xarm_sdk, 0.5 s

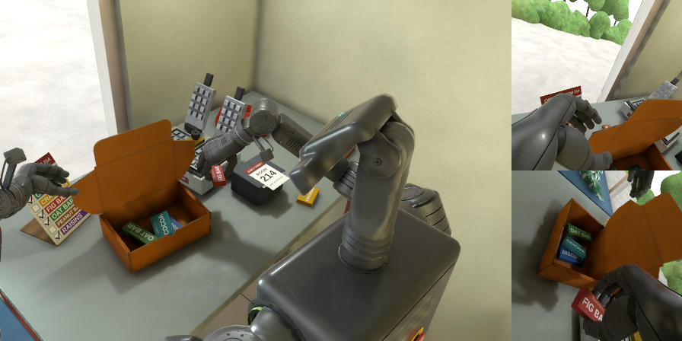R 542 -164 128, 22 -11 -97, 43 90 0, 30, tips 15 23 124, 21 68 125, 4 68 125, -13 62 122, -28 64 109. L 623 193 229, -5 -82 -57, -100 6 0, 44, tips 14 -17 125, 21 -76 125, 4 -77 125, -12 -77 122, -28 -79 110. Base. Camera -142 413 870, 53 -57 -63, -68 -73 8
right.set_servo_cartesian([542.2, -163.6, 127.8, -179.9, 14.0, 154.5])
right.set_gripper_position(265)
right.move_thumb(15.0, 22.9, 124.3)
right.move_index(21.2, 67.9, 125.4)
right.move_middle(3.6, 67.6, 125.3)
right.move_ring(-12.8, 62.4, 121.6)
right.move_little(-27.9, 63.9, 109.1)
left.set_servo_cartesian([623.1, 193.0, 228.8, 180.0, -55.1, -93.3])
left.set_gripper_position(394)
left.move_thumb(14.4, -17.0, 124.6)
left.move_index(21.4, -76.4, 125.4)
left.move_middle(3.7, -76.6, 125.5)
left.move_ring(-12.4, -77.1, 122.0)
left.move_little(-27.6, -78.8, 109.6)
base.move(0.0, 0.0, 0.0)

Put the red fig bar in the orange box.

right.set_servo_cartesian([552.0, -20.2, 117.6, -180.2, 13.8, 161.1])
right.set_gripper_position(128)
right.move_thumb(15.0, 34.9, 122.3)
right.move_index(21.2, 60.9, 124.5)
right.move_middle(3.8, 64.0, 124.2)
right.move_ring(-12.7, 60.4, 120.6)
right.move_little(-27.8, 63.9, 109.1)
left.set_servo_cartesian([648.9, 190.4, 225.9, 180.0, -55.1, -93.0])
left.move_thumb(14.5, -17.1, 124.6)
left.move_index(21.4, -75.9, 125.4)
left.move_middle(3.7, -76.9, 125.4)
left.move_little(-27.6, -79.0, 109.6)
